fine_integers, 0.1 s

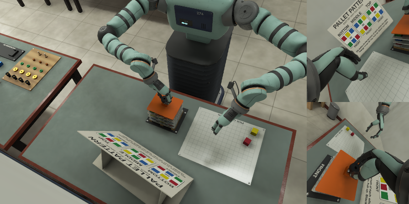R 514 20 162, 0 -1 -100, 27 96 -1, 24, tips 13 22 104, 18 59 105, 3 58 105. L 558 281 175, -6 -14 -99, -94 35 1, 38, tips 13 -14 104, 18 -65 106, 4 -65 105. Base. Camera 1018 314 1008, -46 -32 -83, -44 89 -11
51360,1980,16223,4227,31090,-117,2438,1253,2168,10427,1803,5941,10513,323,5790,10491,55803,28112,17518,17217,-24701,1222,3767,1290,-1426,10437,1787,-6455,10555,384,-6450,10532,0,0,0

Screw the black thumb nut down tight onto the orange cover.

51151,2112,16054,4209,31117,-78,938,1447,3950,9923,1687,4642,10205,337,5214,10373,55817,28103,17519,17219,-24706,1215,3804,1301,-1423,10438,1785,-6459,10552,386,-6455,10529,-4,-21,-1
